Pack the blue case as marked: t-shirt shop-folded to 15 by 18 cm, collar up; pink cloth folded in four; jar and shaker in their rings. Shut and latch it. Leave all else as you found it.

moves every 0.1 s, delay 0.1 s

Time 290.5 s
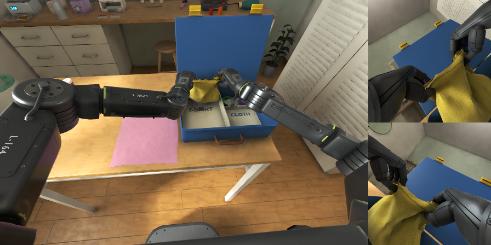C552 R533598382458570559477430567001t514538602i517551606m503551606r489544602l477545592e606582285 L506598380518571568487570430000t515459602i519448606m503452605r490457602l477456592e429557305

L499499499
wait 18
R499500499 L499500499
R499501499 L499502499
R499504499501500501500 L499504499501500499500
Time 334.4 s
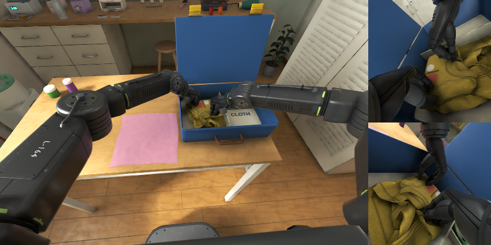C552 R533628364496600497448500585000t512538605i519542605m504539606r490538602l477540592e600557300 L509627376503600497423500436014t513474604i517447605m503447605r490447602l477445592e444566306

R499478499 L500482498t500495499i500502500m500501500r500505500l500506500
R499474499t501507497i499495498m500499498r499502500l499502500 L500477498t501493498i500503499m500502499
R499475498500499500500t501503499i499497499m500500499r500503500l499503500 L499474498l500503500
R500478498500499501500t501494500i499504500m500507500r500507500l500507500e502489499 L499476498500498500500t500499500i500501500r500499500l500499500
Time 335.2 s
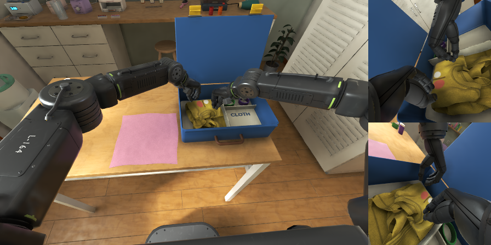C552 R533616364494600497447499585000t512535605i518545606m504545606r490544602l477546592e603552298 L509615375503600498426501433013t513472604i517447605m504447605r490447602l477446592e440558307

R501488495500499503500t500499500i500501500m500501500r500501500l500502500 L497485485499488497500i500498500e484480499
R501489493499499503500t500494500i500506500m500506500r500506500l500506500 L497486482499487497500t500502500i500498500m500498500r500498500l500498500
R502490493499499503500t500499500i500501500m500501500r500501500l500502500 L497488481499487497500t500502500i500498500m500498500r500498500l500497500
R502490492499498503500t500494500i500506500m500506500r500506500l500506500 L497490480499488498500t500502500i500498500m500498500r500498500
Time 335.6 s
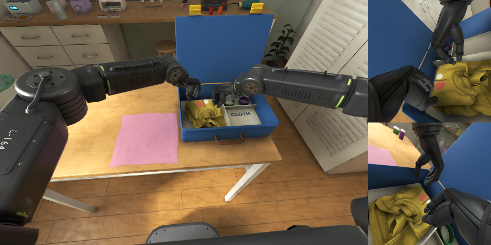C552 R533611363491600497445498584006t513530605i518548606m504549606r490549602l477550592e605550296 L508609371506600498436502423021t513477604i518444605m503444605r490444602l477442592e435551306

R502492492t500499500i500501500m500501500r500501500l500501500e505496495 L497493479500488498500t500503500i500498500m500498500r500498500l500498500
R502493491500499502500t500494500i500506500m500506500r500506500l500506500e506495494 L498495479500488498500m500498500
R503495491500499503500t500499500i500501500m500500499r500501500l500501500 L499497480500488498500t500502500i500498500m500498500r500498500l500498500
R502496490500499503500t500494500i500506500m500505500r500506500l500506500 L500498480500487498500
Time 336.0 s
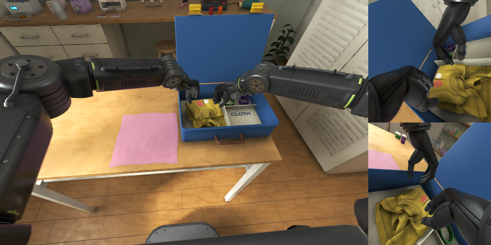C552 R534609361488599496444497583014t513526605i518553606m503553606r490553602l477555592e607549294 L508607365509600499448504415026t512480604i518441606m503441605r490441602l477440592e430545305

R502497491t500499500i500501500m500501500r500501500l500501500 L500500480500487498500t500501500m500499500
R502498493500499502500t500494499i500506499m500506500r500505500l500506500 L500500480500489499500i500499500r500499500
R501498495i500504500r500504500 L500501482500491499500
R500499497 L500501486500493499500
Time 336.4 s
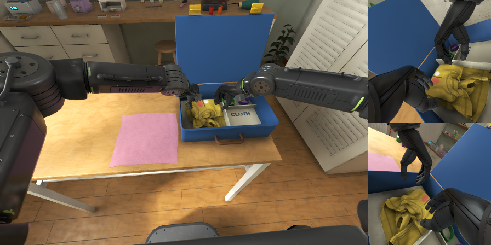C552 R535608358485599496443495582023t513522605i518557605m503557605r489558602l477559592e609549292 L508607359511599501461505408028t512481604i518440606m503440605r490440602l477438592e428544305

Rt500498500 L500501490500495499500
L500500494
hold
hold
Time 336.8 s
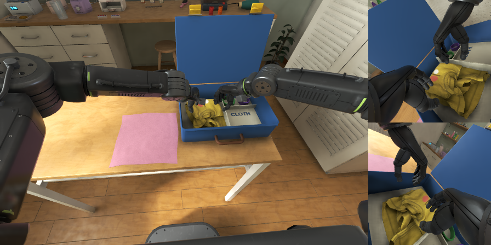C552 R535608358484599495443495582030t512518604i518561606m503561605r489561602l477563592e610550291 L509607355512599502467506406029t512481604i518439606m503440605r490439602l477438592e427544305

hold
R499501499 L500501498500499500500
R499503499501501499500t500501500r500499500l500499500 L501502498
R498506501502503499500 L504506498501497499500
R498509502503504498500i500499500 L506508498502496498500i500501500r500501500
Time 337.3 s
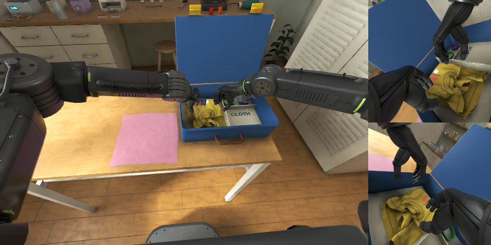C552 R535608358484599496443495582030t512518604i518561606m503561605r489561602l477563592e610550291 L509607355512599502468505405029t512481604i518439606m503440605r490439602l477438592e428545305

R498511502503505498500m500499500 L507511497503495498500
R498513502503506498500i500499500m500499500 L506512497503495498500e507509502
R497514502504506498500t500501500 L505514497503495498500m500501500
R497514502504506498500i500499500r500499500l500499500 L505514498503495497500i500501500m500501500l500501500
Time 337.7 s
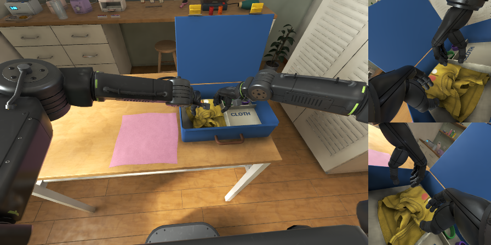C552 R535612359486599499448493585029t512519604i518560606m503560605r489560602l477562592e609551292 L511611355513599505473508404028t512481604i518440606m503440605r490440602l477438592e430548306

R498514501504506498500 L504514498504495497500t500499500
R498514501504506498500 L503513498504495497500
R499514501 L501513498
R499514501 L500514499501498499500
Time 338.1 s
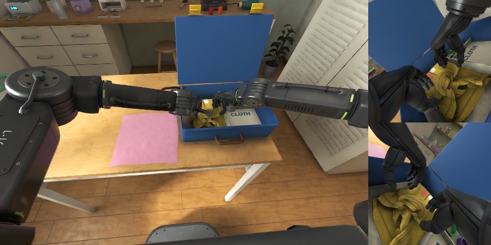C552 R535617360489599505454491588027t513519604i518559606m503560605r489559602l477561592e608554293 L513616354516598510479513403027t512481604i518441606m503441605r490440602l477439592e431552306

R499515500 L499515500
R499515500 L499515500500499500500
R499515500 L499514500
R499513500 L499513500e504507500
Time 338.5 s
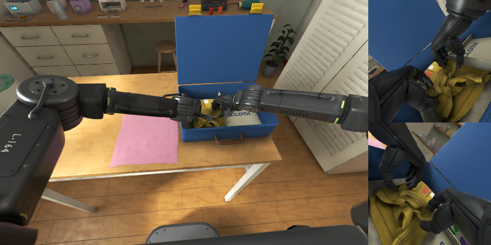C552 R535622361489599506455490589027t513519604i518559606m503560605r490559602l477561592e607557294 L513621355517598511481514403027t512480604i518441606m503441605r490440602l477439592e432556306

R499511499 L499510500
R499507499 L499507500
R499504499
hold
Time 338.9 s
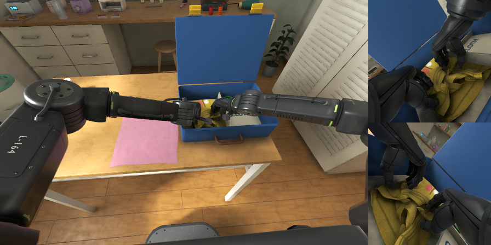C552 R534626361489599506455490589027t513519604i518559606m503560605r490559602l477561592e606560294 L513625355516598511481514403027t512480604i518441606m503441605r490440602l477439592e433559306

L499500499
hold
hold
R500500499 L499501499
R500501499t500502500i500499500m500498500r500499500l500498500 L499503499t500499500i500501500m500502500r500502500l500502500
